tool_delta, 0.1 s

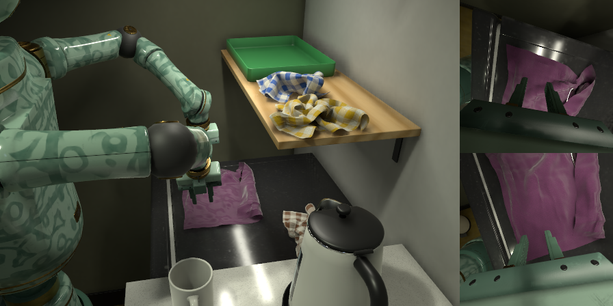R -83 618 863, 3 95 32, 99 -7 10, 34. L -96 607 1043, 2 99 11, 98 -4 21, 36. Base. Camera 679, -1 48 87, 100 1 0

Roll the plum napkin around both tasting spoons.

R496485504506500499500 L499480512503509501500 B500500500
